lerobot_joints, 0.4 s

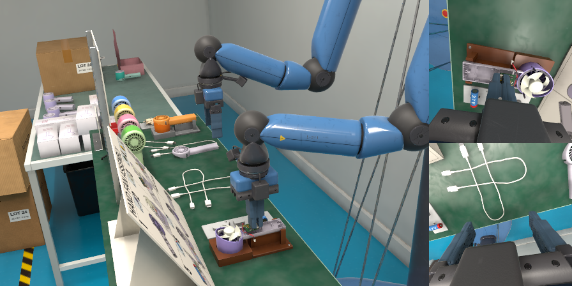R joints 4 10 105 0 -115 -4, 482 -242 931, 0 0 -100, 0 -100 0, 94. L joints -16 6 92 0 -98 112, 459 110 831, 0 0 -100, 99 11 0, 4. Torso joints 742. Base. Camera 675 946 1398, -15 -91 -39, -98 19 -6
{"right_j1.pos": 3.8, "right_j2.pos": 9.9, "right_j3.pos": 104.8, "right_j4.pos": 0.0, "right_j5.pos": -114.7, "right_j6.pos": -3.7, "right_grip.pos": 100, "left_j1.pos": -15.7, "left_j2.pos": 5.9, "left_j3.pos": 91.9, "left_j4.pos": -0.2, "left_j5.pos": -97.8, "left_j6.pos": 111.8, "left_grip.pos": 4, "t1.pos": 741.9, "forward.pos": 0.0, "left.pos": 0.0, "turn_left.pos": 0.0}

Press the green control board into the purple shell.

{"right_j1.pos": 3.8, "right_j2.pos": 9.9, "right_j3.pos": 104.8, "right_j4.pos": 0.0, "right_j5.pos": -114.7, "right_j6.pos": -3.8, "right_grip.pos": 100, "left_j1.pos": -15.7, "left_j2.pos": 5.9, "left_j3.pos": 91.3, "left_j4.pos": -0.3, "left_j5.pos": -97.2, "left_j6.pos": 111.8, "left_grip.pos": 0, "t1.pos": 741.9, "forward.pos": -0.1, "left.pos": 0.1, "turn_left.pos": 0.0}
